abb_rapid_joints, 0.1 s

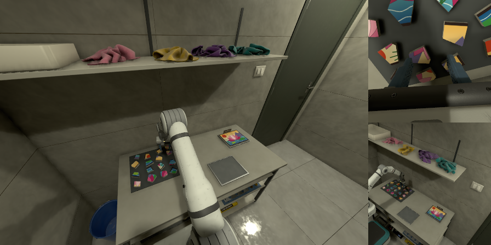R joints 1 54 80 -2 44 14, 711 -19 97, 5 -2 -100, 25 97 -1, 59. Torso joints 484. Base. Camera 5 115 824, 76 -32 -56, -39 -92 0
MoveAbsJ [1.3,54.1,79.6,-1.6,43.6,14.4], vmax, fine, tool0;
g_MoveTo 58.8;
Set_torso [484.0];
Set_base [0.0,0.0,0.0];

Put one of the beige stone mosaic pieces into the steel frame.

MoveAbsJ [-3.9,58.4,72.7,-0.6,46.8,18.9], vmax, fine, tool0;
Set_base [0.1,0.0,0.0];
